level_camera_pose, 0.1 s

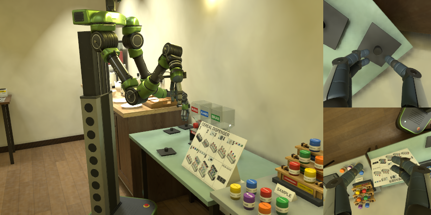R 63 273 1374, 0 100 1, -19 -1 98, 65, tips 0 -41 145, 12 40 146, -12 40 146. L 187 671 2517, 0 100 0, 49 0 87, 34, tips 0 26 146, 12 -25 146, -12 -24 147. Base. Camera 1494, -1 22 98, 100 4 0
R516568594500600501481499598065t500500500i500500500m500500500 L547668879500600500549500587034t500500500i500500500m500500500 B500500500

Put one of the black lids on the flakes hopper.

L547673880500600500548500588034
